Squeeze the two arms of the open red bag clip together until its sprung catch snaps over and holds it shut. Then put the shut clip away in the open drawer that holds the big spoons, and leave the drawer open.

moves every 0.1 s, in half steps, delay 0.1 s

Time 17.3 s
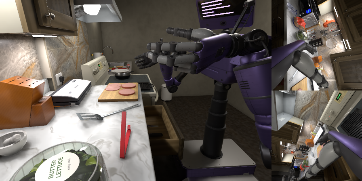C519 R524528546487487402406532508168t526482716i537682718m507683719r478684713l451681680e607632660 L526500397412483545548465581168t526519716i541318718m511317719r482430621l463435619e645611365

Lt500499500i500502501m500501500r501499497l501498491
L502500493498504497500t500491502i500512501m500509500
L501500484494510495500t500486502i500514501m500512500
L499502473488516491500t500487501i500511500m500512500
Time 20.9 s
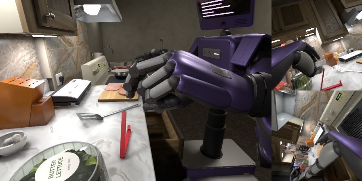C519 R524528546487487402406532508168t526482716i537682718m507683719r478684713l451681680e607632660 L503540346426558534562579501042t526452717i541384719m511384719r483429616l462432605e642611366

L481514492472480499500
L484512495476484498500
L488508494482488499500
L495502496490492500500
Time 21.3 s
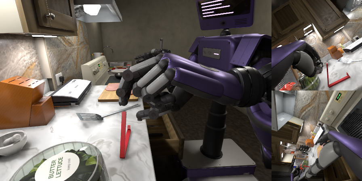C519 R524528546487487402406532508168t526482716i537682718m507683719r478684713l451681680e607632660 L498543342424564512564577494042t526452717i541384719m511384719r483429616l462432605e645611365

hold
L503498500498500501500
hold
hold
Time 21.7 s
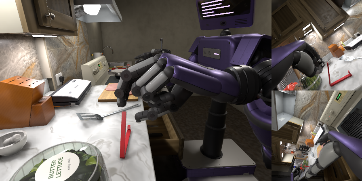C519 R524528546487487402406532508168t526482716i537682718m507683719r478684713l451681680e607632660 L497544342424565507564576493042t526452717i541384719m511384719r483429616l462432605e646611365

hold
hold
L506496501
hold
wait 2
